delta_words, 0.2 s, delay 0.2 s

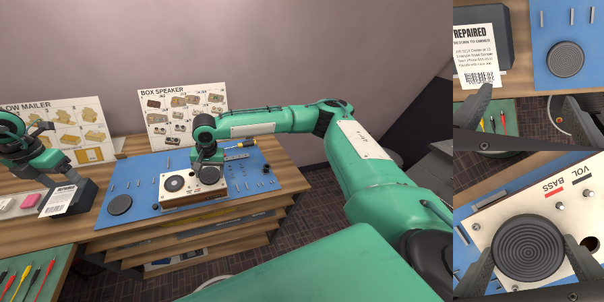R -64 483 372, 0 100 -2, -100 0 2, 80. L -477 394 270, 0 100 -1, 100 0 -2, 84. Base. Camera 576, 0 70 72, 100 0 0

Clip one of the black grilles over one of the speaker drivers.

R down 1 tipaway 0 open 12 L away 1 tipaway 0 B500500500
